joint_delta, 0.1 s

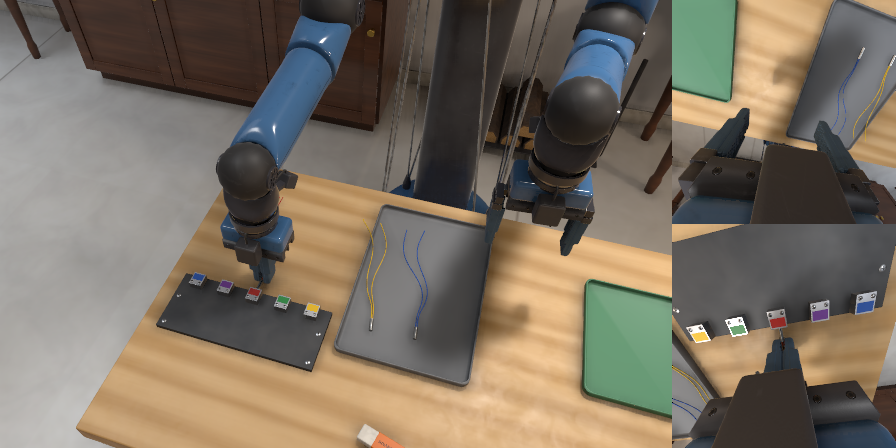R joints 8 24 61 0 -85 -3, 571 -286 22, 0 0 -100, -9 -100 0, 5. L joints -15 16 94 0 -110 15, 510 97 136, 0 0 -100, 0 -100 0, 94. Torso joints 782. Camera 1044 -62 743, -63 -14 -76, -21 98 0

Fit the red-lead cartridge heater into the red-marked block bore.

R499503496500501501495
